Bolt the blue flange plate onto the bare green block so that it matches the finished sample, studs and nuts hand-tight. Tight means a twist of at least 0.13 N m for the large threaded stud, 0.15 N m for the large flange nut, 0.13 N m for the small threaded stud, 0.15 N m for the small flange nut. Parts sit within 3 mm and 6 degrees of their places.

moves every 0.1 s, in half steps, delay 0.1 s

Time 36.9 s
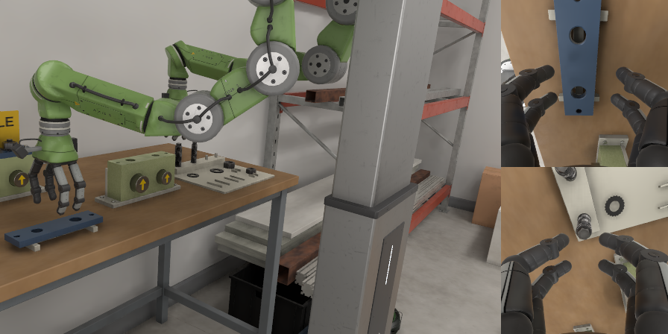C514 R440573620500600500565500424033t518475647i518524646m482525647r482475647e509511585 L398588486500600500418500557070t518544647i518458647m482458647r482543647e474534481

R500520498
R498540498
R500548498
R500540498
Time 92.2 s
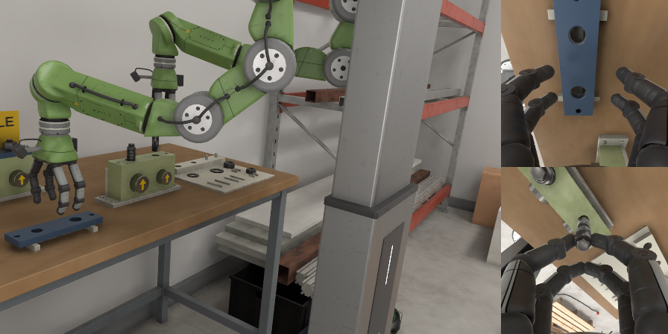C514 R438555571500600501468499595013t519485646i518513645m482505642r482495642e514504564 L398588486500600500418500557070t518544647i518458647m482458647r482543647e474534481

R504504501
R504508501
R506510501
R506510501
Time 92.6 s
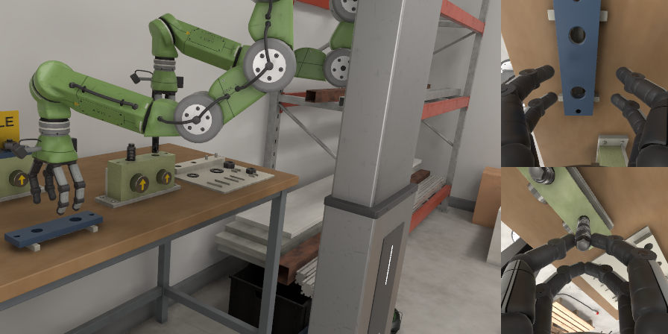C514 R438557571500600501468499595013t519485646i518513645m482505642r482495642e514504564 L397588486500600500418500557070t518544647i518458647m482458647r482543647e474534481

R504508501
R502508500
R502508500
R504510501
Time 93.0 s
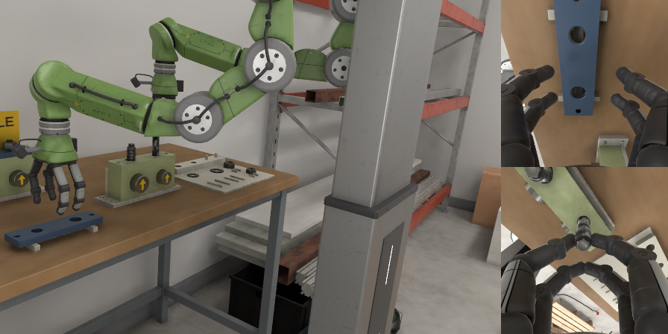C514 R438559571500600501468499595013t519485646i518513645m482505642r482495642e515506564 L397588486500600500418500557070t518544647i518458647m482458647r482543647e474534481

R504510501
R504510501
R504508501
R504508501
